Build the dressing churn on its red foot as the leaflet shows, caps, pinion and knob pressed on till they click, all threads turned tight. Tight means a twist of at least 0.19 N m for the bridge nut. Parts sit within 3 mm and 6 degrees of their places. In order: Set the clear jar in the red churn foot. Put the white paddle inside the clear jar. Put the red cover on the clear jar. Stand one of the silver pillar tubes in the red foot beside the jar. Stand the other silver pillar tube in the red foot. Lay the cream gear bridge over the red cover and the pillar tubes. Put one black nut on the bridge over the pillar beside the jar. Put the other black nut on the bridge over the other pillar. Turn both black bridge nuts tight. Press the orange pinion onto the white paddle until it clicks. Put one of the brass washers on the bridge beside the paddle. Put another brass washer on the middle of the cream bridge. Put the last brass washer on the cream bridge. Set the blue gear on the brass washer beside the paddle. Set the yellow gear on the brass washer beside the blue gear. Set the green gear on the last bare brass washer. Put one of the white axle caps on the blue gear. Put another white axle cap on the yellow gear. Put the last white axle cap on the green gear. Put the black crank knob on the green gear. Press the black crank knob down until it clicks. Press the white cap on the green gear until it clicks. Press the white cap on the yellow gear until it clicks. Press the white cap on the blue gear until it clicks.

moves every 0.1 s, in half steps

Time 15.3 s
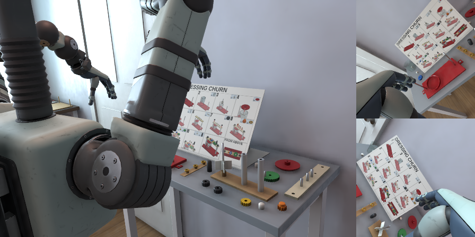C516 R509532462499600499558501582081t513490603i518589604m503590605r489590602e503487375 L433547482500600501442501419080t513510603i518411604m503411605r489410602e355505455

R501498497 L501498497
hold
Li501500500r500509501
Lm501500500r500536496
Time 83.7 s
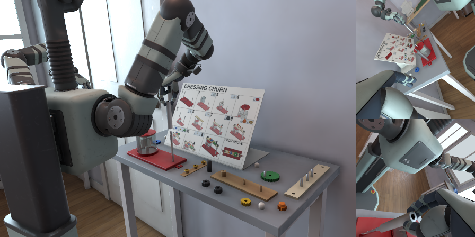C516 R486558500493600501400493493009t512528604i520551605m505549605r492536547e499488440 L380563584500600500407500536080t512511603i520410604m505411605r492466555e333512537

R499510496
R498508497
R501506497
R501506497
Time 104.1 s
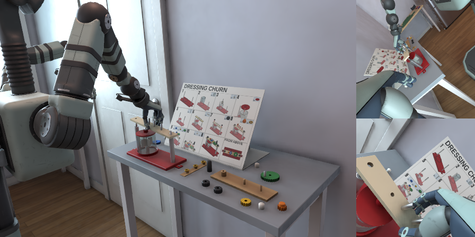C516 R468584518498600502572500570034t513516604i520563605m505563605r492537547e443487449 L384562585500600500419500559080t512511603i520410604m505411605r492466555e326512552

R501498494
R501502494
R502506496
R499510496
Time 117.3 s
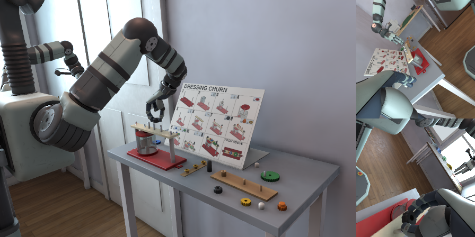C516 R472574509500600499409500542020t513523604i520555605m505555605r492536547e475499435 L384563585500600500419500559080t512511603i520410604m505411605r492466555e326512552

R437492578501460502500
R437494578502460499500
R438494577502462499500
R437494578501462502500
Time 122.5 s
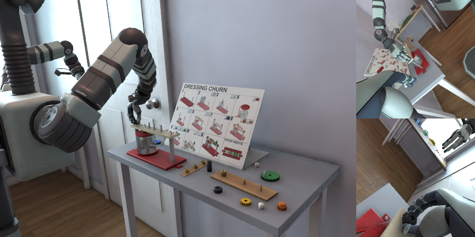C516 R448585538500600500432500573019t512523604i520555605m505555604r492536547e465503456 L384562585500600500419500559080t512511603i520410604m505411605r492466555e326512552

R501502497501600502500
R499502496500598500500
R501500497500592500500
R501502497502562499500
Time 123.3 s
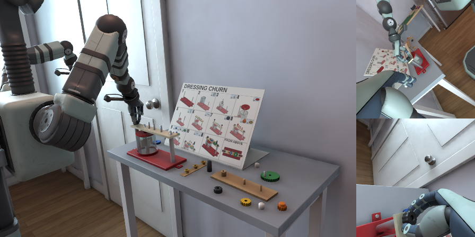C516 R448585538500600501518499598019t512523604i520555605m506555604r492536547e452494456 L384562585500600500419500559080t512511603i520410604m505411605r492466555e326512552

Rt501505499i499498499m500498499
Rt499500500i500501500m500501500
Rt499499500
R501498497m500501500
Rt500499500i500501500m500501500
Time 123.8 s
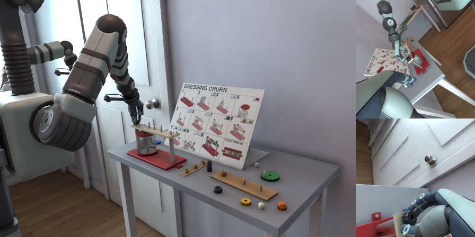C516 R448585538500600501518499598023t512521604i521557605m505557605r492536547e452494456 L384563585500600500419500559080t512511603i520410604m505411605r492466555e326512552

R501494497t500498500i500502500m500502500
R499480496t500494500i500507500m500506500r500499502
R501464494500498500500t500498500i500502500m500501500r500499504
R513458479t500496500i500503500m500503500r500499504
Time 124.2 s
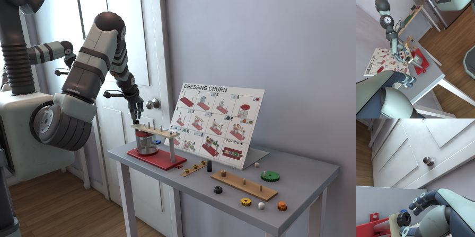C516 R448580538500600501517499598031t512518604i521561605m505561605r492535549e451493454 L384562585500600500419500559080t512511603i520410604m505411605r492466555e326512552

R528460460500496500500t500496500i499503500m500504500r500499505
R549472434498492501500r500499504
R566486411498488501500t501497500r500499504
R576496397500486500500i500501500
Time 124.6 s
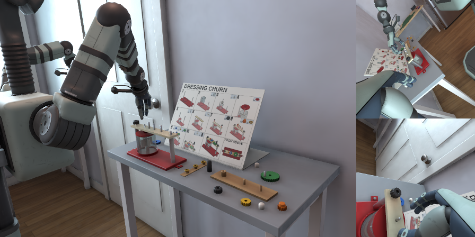C516 R460575523500600500511500599038t512514604i520564605m505565605r492534554e458489439 L384562585500600500419500559080t512511603i520410604m505411605r492466555e326512552

R577498396500486500500
R574500398499488498500
R573502401499488498500
R573510401498486501500
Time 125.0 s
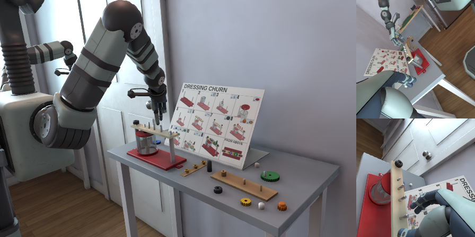C516 R477575501500600500501500600039t513514604i520565605m505565605r492533555e468491417 L384562585500600500419500559080t512511603i520410604m505411605r492466555e326512552

R575520400498486501500e536538409
R573532401499488498500
R573542404499488498500
R571546405499488498500
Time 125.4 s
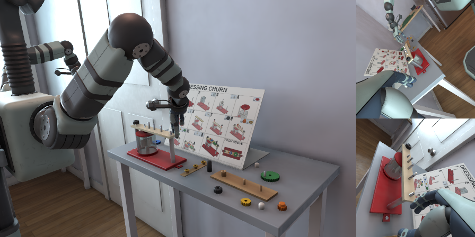C516 R494583480500600500491500600039t513514604i520565605m505565605r492533555e474500399 L384562585500600500419500559080t512511603i520410604m505411605r492466555e326512552

R569548406499488498500
R571548407497488499500
R571548407497488499500
R569548406500488500500
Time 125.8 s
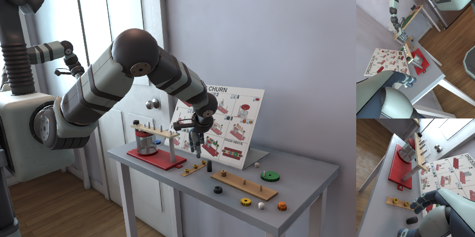C516 R509594460500600499483501598039t513514604i520565605m505565605r492533555e478508389 L384562585500600500419500559080t512511603i520410604m505411605r492466555e326512552

R569548409500488500500
R559554422499490498500
R544558440499492498500
R526552463
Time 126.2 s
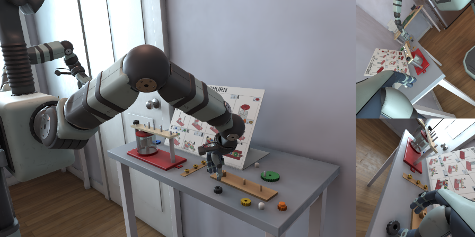C516 R521606445500600499476501597039t513514604i520565605m505565605r492533555e482515387 L385562585500600500419500559080t512511603i520410604m505411605r492466555e326512552

R510538486
R501522497
hold
R497498499
hold
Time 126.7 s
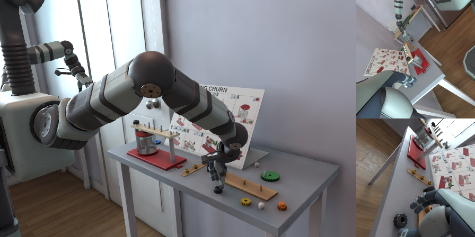C516 R522610444500600499476501597039t513514604i520565605m505565605r492533555e484518388 L384562585500600500419500559080t512511603i520410604m505411605r492466555e326512552

hold
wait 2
R497498502500498500500e502504499
hold
hold
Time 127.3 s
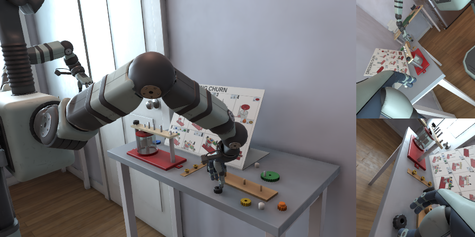C516 R522610445500600499475501597039t513514604i520565605m505565605r492533555e484519388 L384562585500600500419500559080t512511603i520410604m505411605r492466555e326512552

R496506498
R496512498
R496518498502502499500
R497520499t500502500i500499500m500499500
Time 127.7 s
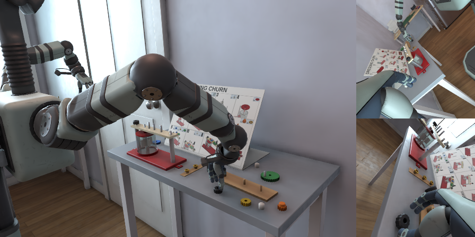C516 R521612445500600499475501597039t513514604i520565605m505565605r492533555e485520388 L384562585500600500419500559080t512511603i520410604m505411605r492466555e326512552

R497520499t500504500i500496500m500496500
R499514498t500501500i500499500m500498500
R499510498t500505500i500498500
Rt500501500
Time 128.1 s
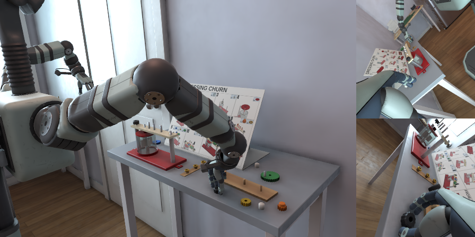C516 R521616445500600500476500597034t513516604i520562605m505562605r492533555e486522388 L384562585500600500419500559080t512511603i520410604m505411605r492466555e326512552

R499502498t500502500
Rt500507499i500496500m500496500r500501499
Rt500502500i500498500m500498500r500501500
Rt500503500i500496500m500496500r500500501
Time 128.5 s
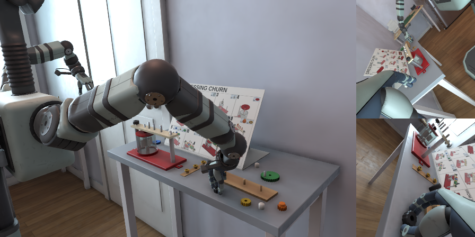C516 R521617445501600500476500597026t513521604i520559605m505560605r492534555e486522388 L384562585500600500419500559080t512511603i520410604m505411605r492466555e326512552

Rt500502500i500496500m500496500
Rt500503500i500496500
Rt500500501i500500501m500496500
Rt500498500i500501500m500498500
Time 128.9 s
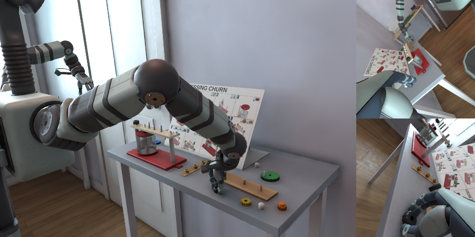C516 R521617445501600500476500597023t513521604i520557606m505557605r492534556e486522388 L384562585500600500419500559080t512511603i520410604m505411605r492466555e326512552

Rt500505499i500497499r500500499
Rt501512497i499494498m500497499r500500497
Rt500510498i499495499m500498499
Rt500507498i499497499
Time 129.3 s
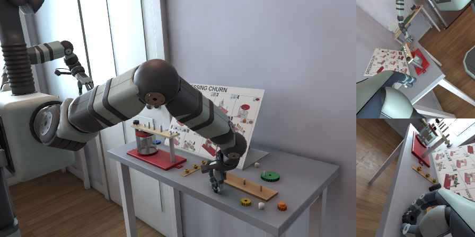C516 R521617445501600500476500597021t513522604i520556605m505557605r492534554e486522388 L384562585500600500419500559080t512511603i520410604m505411605r492466555e326512552

Rt500507498i500496499m500497499r500500498
R497498499t501509498i500495499m500496499r500500498
Rr500500498
Rt501510498i499494499m500495499r500500498
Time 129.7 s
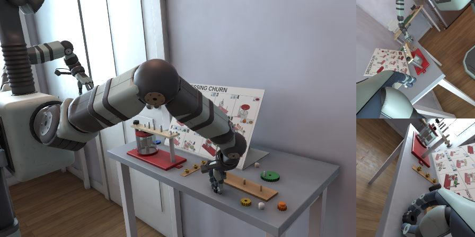C516 R521617445501600500476500597021t513523604i520556605m506557605r492534551e486522388 L384562585500600500419500559080t512511603i520410604m505411605r492466555e326512552

R499496498t501511497i499493498m499494498r500500498
R496482501r500500498
R493468504t501512497r500501498
R484454520t501510498i499495499
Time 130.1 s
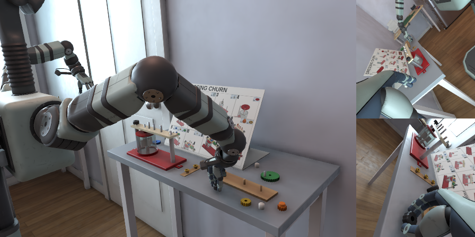C516 R521613445501600500476500597020t513523604i520555605m505556605r492534549e485520388 L385562585500600500419500559080t512511603i520410604m505411605r492466555e326512552

R474446537
R461440557
R451440574r500501499e489470517
R444438583501498502500
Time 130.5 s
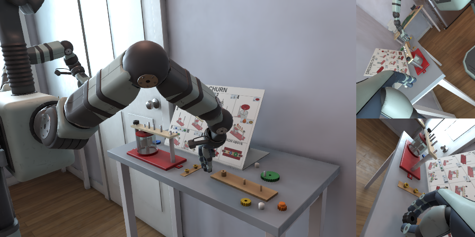C516 R513601457501600500476501597020t513523604i520555605m505556605r492535548e482513390 L384562585500600500419500559080t512511603i520410604m505411605r492466555e326512552

R443438584
R444438583
R444438583
R443438584
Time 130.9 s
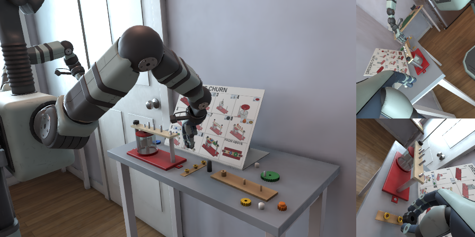C516 R501588476500600500475500597020t513523604i520555605m505556605r492536547e479505397 L384562585500600500419500559080t512511603i520410604m505411605r492466555e326512552

R443440581
R447442579
R452450573
R464476555
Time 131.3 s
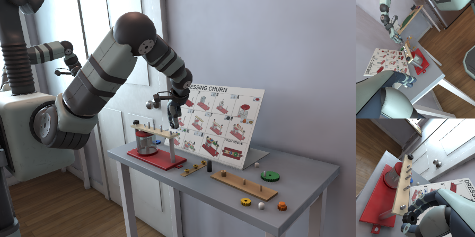C516 R489576493500600500475500597020t513523604i520555605m505556605r492536547e475498408 L384562585500600500419500559080t512511603i520410604m505411605r492466555e326512552

R476504535
R487522516
R495526503
R501518497
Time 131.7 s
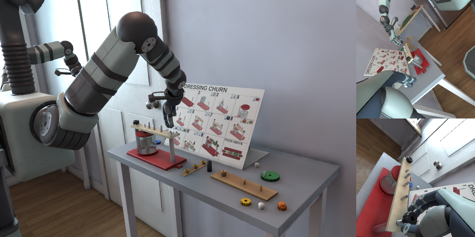C516 R486579499500600500475500597020t513523604i520555605m505556605r492536547e476498413 L384563585500600500419500559080t512511603i520410604m505411605r492466555e326512552

hold
hold
hold
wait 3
R499498496
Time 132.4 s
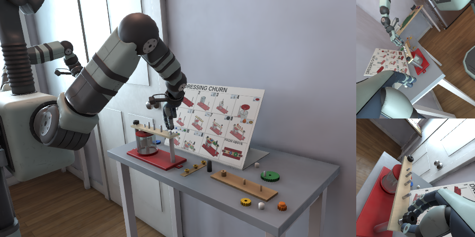C516 R486580499500600500475500597020t513523604i520555605m505556605r492536547e477499413 L384562585500600500419500559080t512511603i520410604m505411605r492466555e326512552

hold
hold
R501500497
hold
R499504498
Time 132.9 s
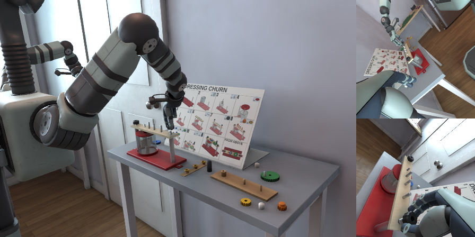C516 R486580498500600500475500597020t513523604i520555605m505556605r492536547e477499413 L384562585500600500419500559080t512511603i520410604m505411605r492466555e326512552

R497508499
R497508499
R499506498
R499506496
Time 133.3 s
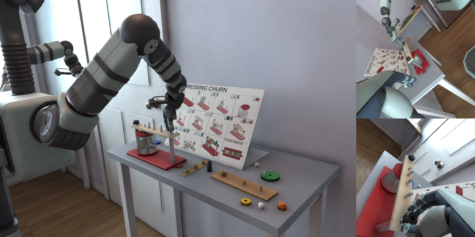C516 R486582499500600500475500597020t513523604i520555605m505556605r492536547e477499414 L384562585500600500419500559080t512511603i520410604m505411605r492466555e326512552

R499506496
R499506498
R499506498
R499506498
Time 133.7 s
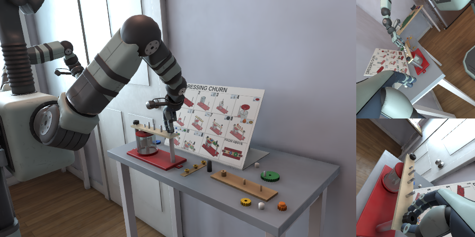C516 R486583499500600500475500597020t513523604i520555605m505556605r492536547e478500414 L384562585500600500419500559080t512511603i520410604m505411605r492466555e326512552

R501506497
R501506497
R501504497
R501504497
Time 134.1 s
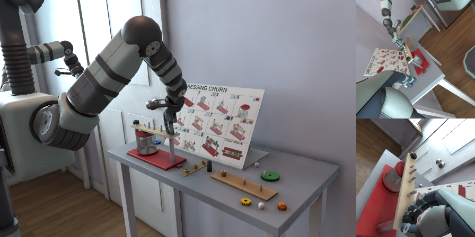C516 R486585499500600500475500597020t513523604i520555605m505556605r492536547e478500415 L384562585500600500419500559080t512511603i520410604m505411605r492466555e326512552

hold
Rt501512497i499494499r500501499
Rt501513496i498493498m501494498
Rt501515496i498492498m501493498
R501500497
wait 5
R501500497500510500500
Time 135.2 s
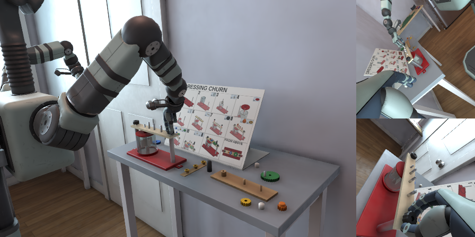C516 R486584499500600500475500597020t513523604i519555605m506556605r492537546e478500415 L384562585500600500419500559080t512511603i520410604m505411605r492466555e326512552

R501502497500536500500
R499502496500562500500
R499502496500584500500
R499502496500596500500
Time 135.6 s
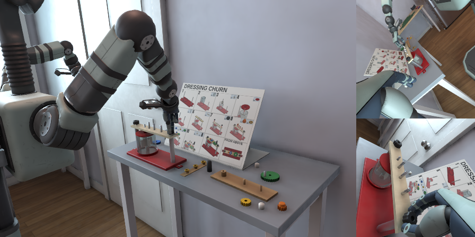C516 R486585499500600500508500600020t512523604i519555605m506556605r492537546e474496416 L384562585500600500419500559080t512511603i520410604m505411605r492466555e326512552

R499502496500600500500
R501504494500600500500
R501504494500600500500
R501502494500600500500
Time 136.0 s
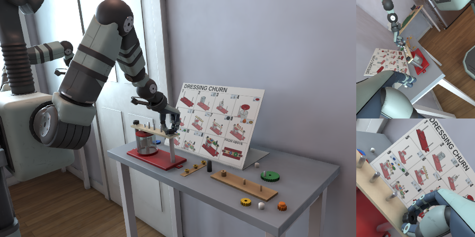C516 R486585499500600500578500562020t512523604i519556606m506557605r492537546e459487433 L384563585500600500419500559080t512511603i520410604m505411605r492466555e326512552

R503502493500598500500
R503504493500596500500
R500504493500570500500
R500504493499530498500
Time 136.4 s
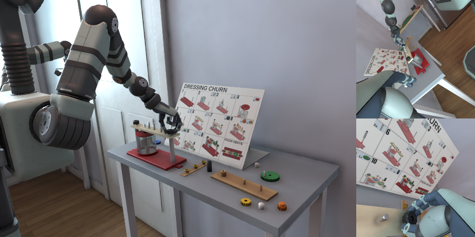C516 R486585499500600500600500502020t513523604i519555605m506556605r492537546e447489450 L384563585500600500419500559080t512511603i520410604m505411605r492466555e326512552

hold
hold
R499500496500500500500
hold
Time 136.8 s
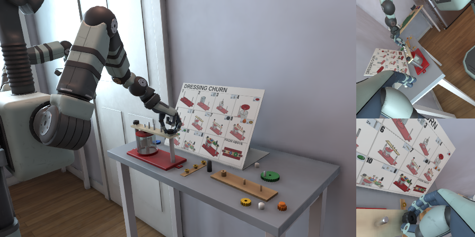C516 R486585499501600500600499500020t513523604i519555605m506556605r492537546e447489451 L384563585500600500419500559080t512511603i520410604m505411605r492466555e326512552

R499500496
hold
hold
R499498496500500500500
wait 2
R499500496
Rt500509498i500495499m499496499 L506500494500496500500t500497501i500506501m500503500
R501502494t500502500i500499500m500499500 L522502490500486500500t500494501i500509501m500506500
